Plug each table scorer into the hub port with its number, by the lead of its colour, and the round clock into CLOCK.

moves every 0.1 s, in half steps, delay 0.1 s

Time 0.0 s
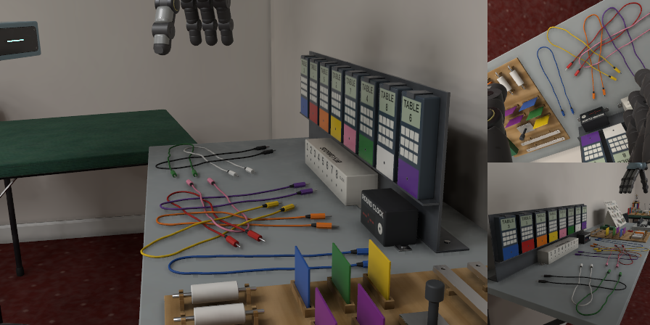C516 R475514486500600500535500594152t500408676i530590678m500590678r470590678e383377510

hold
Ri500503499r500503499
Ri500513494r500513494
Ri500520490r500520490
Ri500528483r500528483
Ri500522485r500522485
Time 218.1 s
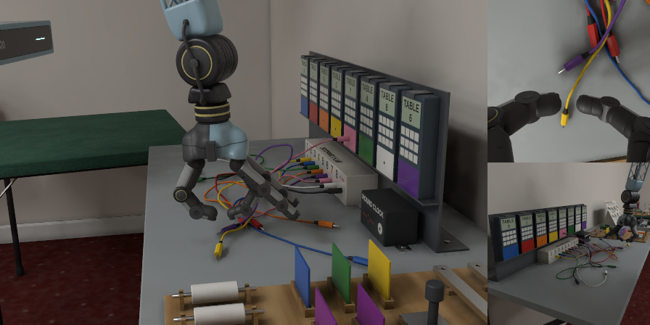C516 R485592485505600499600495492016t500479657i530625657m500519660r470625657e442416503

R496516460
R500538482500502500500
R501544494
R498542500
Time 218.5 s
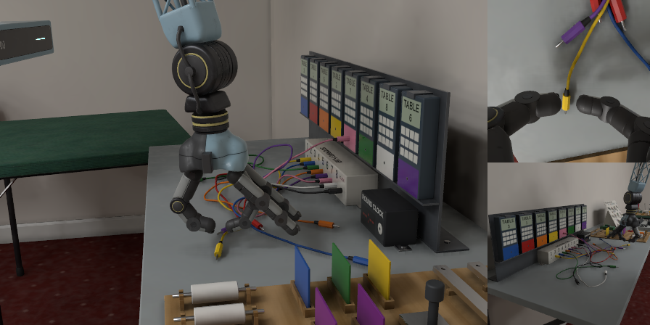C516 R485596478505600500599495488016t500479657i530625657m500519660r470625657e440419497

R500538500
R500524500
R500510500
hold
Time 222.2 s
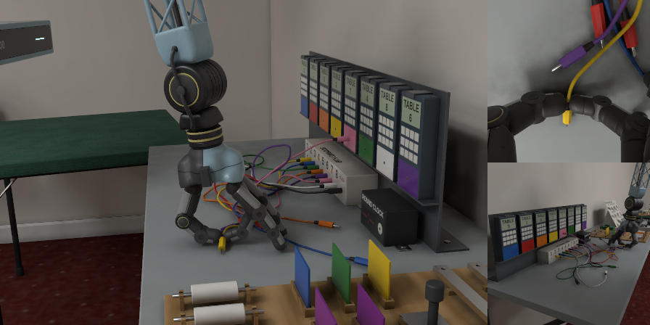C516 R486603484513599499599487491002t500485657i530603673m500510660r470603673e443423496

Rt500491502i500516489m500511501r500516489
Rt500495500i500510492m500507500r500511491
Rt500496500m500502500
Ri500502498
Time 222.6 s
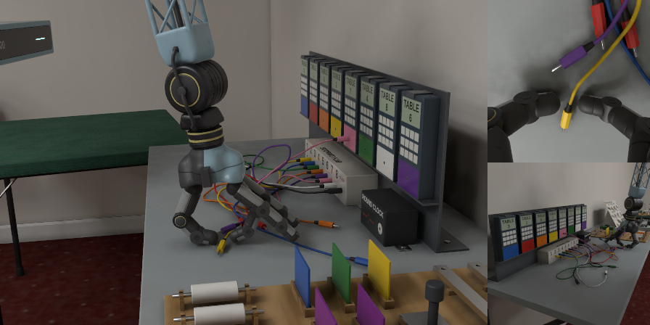C516 R486603484513599498599487491020t500478658i530623658m500521660r470623659e443423496

Rt500499500
hold
Rt500501500
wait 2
R500482502
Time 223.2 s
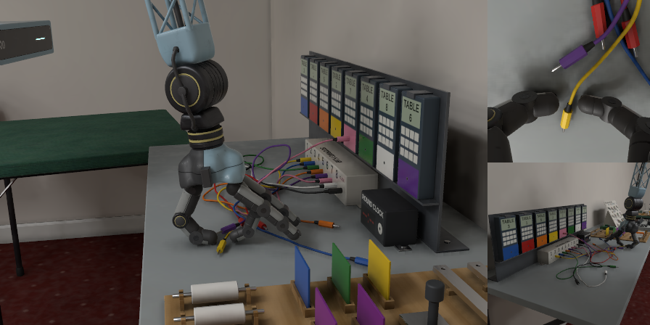C516 R486603484513599498599487491021t500477657i530624657m500521660r470625657e443423497

R500466508502500502500t500503499i500498502m500495498r500498502
R502462539501500506500t500501500i500501500m500499500r500500501
R504472568502500511500t500502500i500500501m500497499
R507484573502500511500t500505498i500496503m500492496r500495504
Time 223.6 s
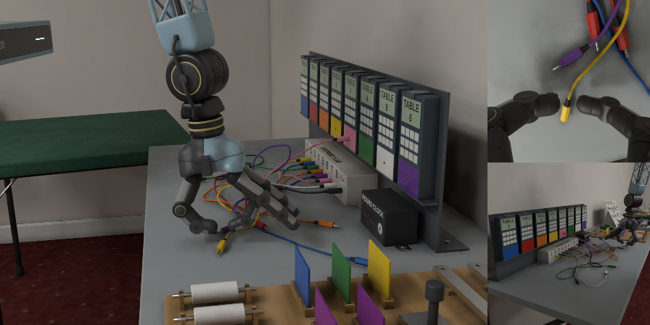C516 R485597487511599499599489491017t500478657i530624658m500518659r470624657e442419500

R503492554502500509500t500499500i500500499m500499500r500499500
R500496527t500503499i500498502m500495499r500499500
R500498510500500502500t500499502i500503497m500504503r500508493
hold
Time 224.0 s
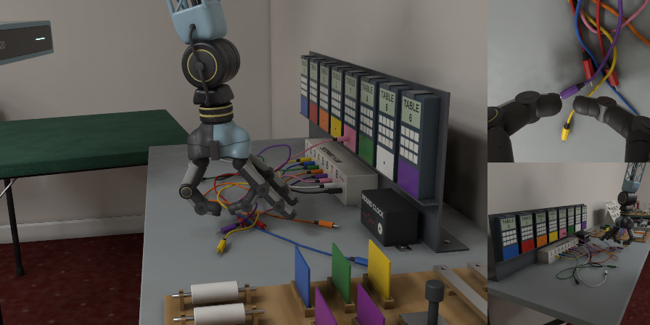C516 R486595498505600500599495491012t500480657i530623658m500515658r470618663e446416510

Rt500499501i500502498
R501500496r500502498
R500496482500498500500m500501500
R498492461
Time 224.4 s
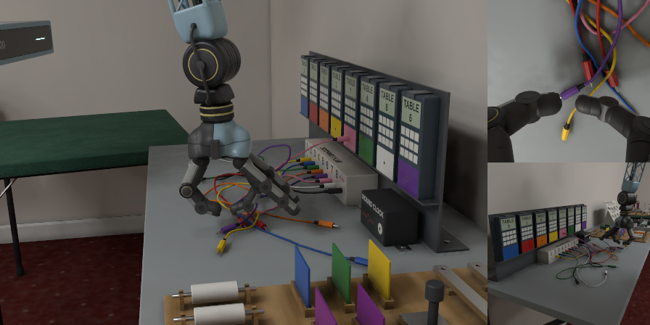C516 R486595498505600500599495491015t500480658i530625657m500518660r470626656e446416511

R498484434500498500500
R497484420500496500500
R498500432
R497522456
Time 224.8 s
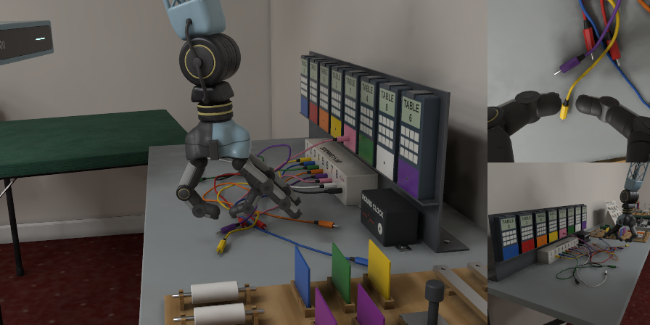C516 R486592486505600500600495494015t500480658i530625656m500518660r470625657e441416503

R500540482
R501544494t500502500m500498500
R500544500t500505500m500495500
R500536500
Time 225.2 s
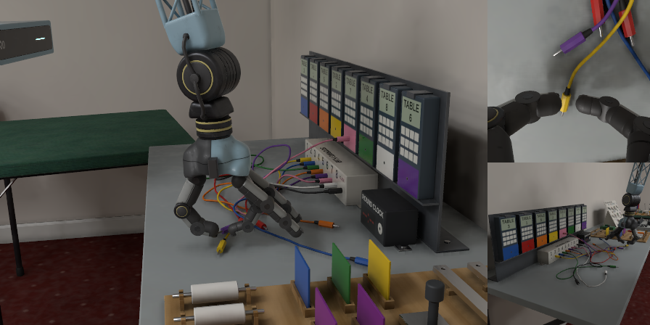C516 R486599481505600500600495494015t500480658i530625657m500518660r470625657e443422497

R500522502t500504500m500495500
Rt500504500m500495500
Rt500501499i500499501m500494497r500499501
Rt500508495i500495504m500484489r500494505
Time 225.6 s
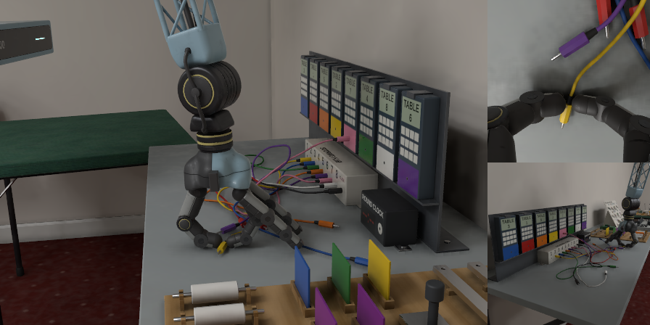C516 R486603481505600500600495494006t500484657i530625657m500514661r470625657e444426497

R500504500t500514490i500493506m500474481r500493506
R500498500t500516490i500492506m500473480r500493506
R500490500500500498500t500517490i500492506m500473481r500492506
R498482500501500496500t500514492i500492506m500477485r500492506
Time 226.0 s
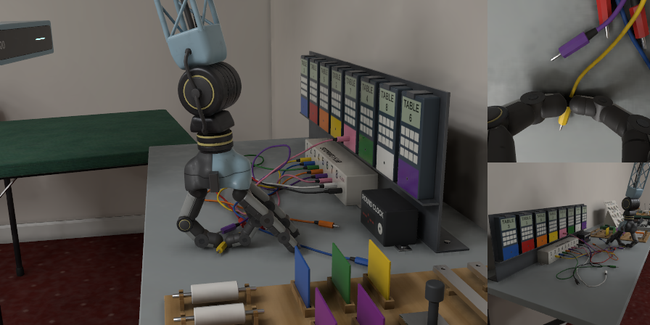C516 R486604481505600500600495494002t500485656i530619662m500511658r470618662e445426497

R498472502499500494500t500511495i500492505m500481489r500492506
R499464504500500492500t500508496i500492505m500485492r500492505
R499464504500500490500t500507497i500492505m500486493r500492505
R497472503500500490500t500508496i500492505r500494504
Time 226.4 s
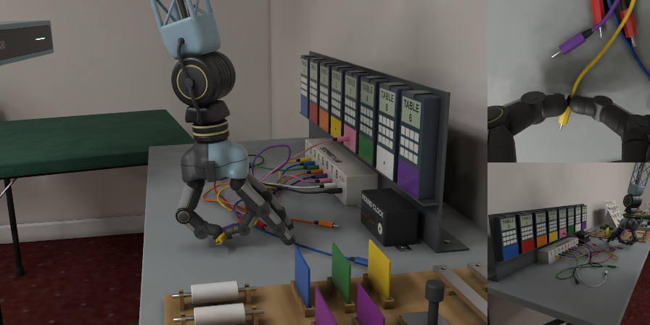C516 R486598481509600499599491494002t500486657i530609668m500511659r470609669e441421496

R500484502i500492504r500494503
Ri500492504r500496502
Ri500493504r500498501
Ri500495503r500497501
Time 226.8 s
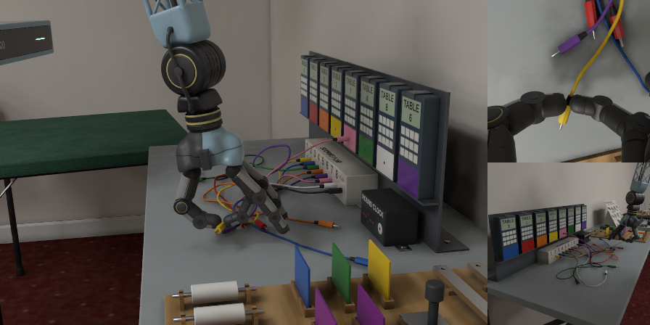C516 R486595482514599499599486494002t500485657i530599674m500511660r470601674e438417495

R500502498
R501516496500500502500
R499530494r500497501
R499538494
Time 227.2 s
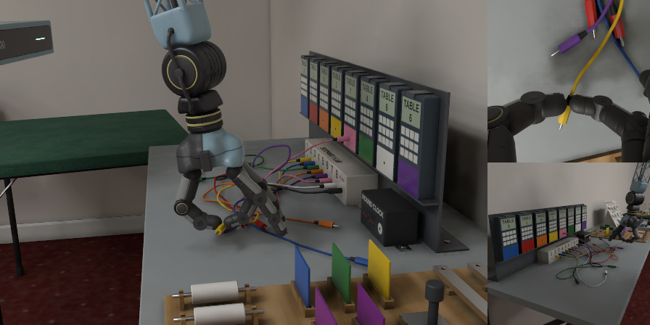C516 R486596481513599499599487494002t500485657i530595676m500511660r470598675e438418494

R498536498r500498501
R500522500t500505497i500508496m500491494r500506497
Rt500497499i500519490m500502498r500519489
Rt500492501i500524485m500509500r500522487
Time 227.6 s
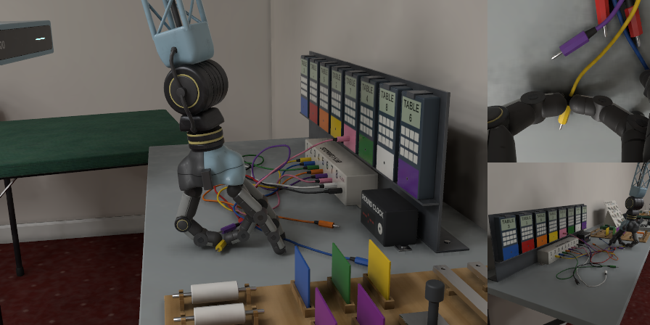C516 R486603480513599500599487494002t500485657i530597675m500511660r470597675e441424493

Rt500492502i500521485m500510501r500519487
Rt500493501r500513490
Rt500497501i500508493m500503501r500506495
hold
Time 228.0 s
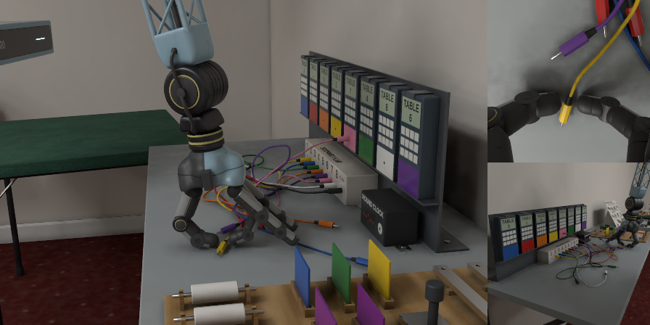C516 R486603480513599499599487494018t500478658i530620661m500520660r470619662e441424493

Rr500503497
Ri500501499
hold
hold
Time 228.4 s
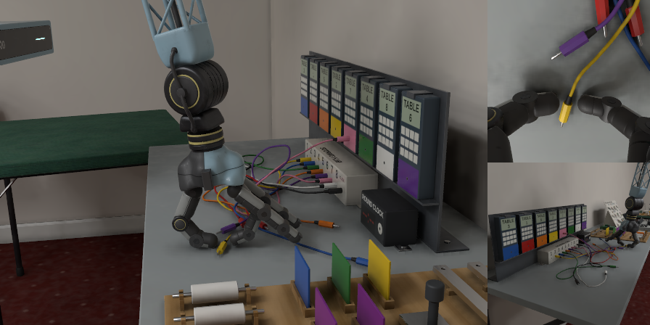C516 R486603480513599499599487494020t500477658i530624657m500521660r470624658e441424493

R500482500t500502500m500498500
R500462500t500502499i500501499m500496499r500499501
R500440500t500505497i500498501m500492496r500494505
R499434504500502502500t500508496i500494505m500488494r500493506
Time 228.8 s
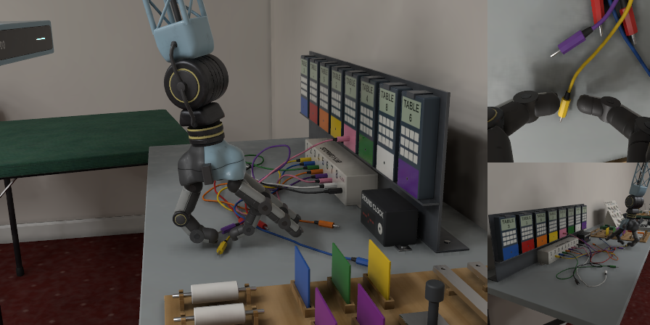C516 R486599480513599499599487494018t500478658i530623659m500519660r470624657e440421494

R506440522501508504500t500500501i500504496m500502501r500502499
R511460545501516506500t500498502i500503497
R520494572502524509500i500505496e536492573
R524524587502530511500e555518579
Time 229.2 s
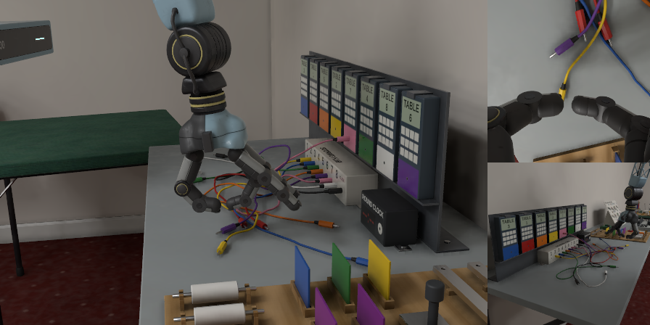C516 R487587485511599499599489488011t500481657i530618663m500516659r470623659e437411501

R517542563502524509500i500505496
R508542530501512506500i500505496
R501526506500504502500i500504496
hold
